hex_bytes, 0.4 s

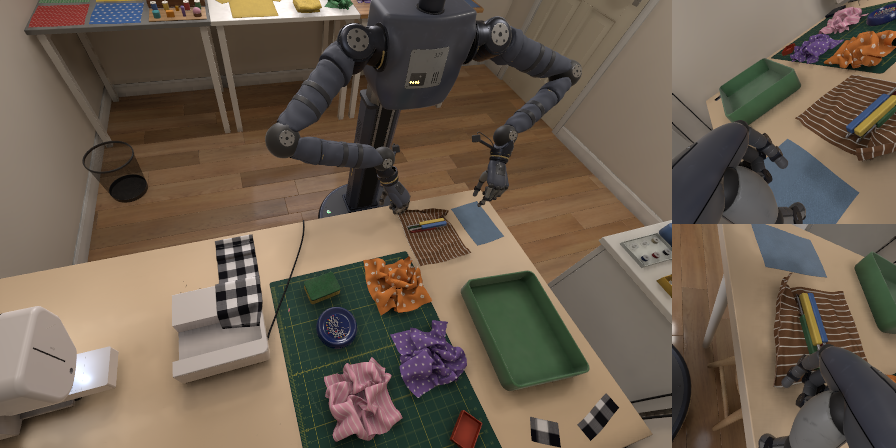R 265 901 735, -16 98 7, 89 17 -42, 36, tips 15 12 124, 15 82 125, 6 44 74, -10 40 66, -21 39 60. L 565 849 751, -20 96 -17, 2 18 98, 25, tips 15 -19 124, 15 -75 125, 6 -43 74, -10 -40 66, -22 -39 60. Base. Camera 1677, 6 81 58, 100 -8 0

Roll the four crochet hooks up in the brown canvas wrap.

8027FF7F5800826834A9B8008448007FF7DD80080080080080080080080080080081B7FE808800800800C3D80B7DB800800826800800800800800800800800800800800800800
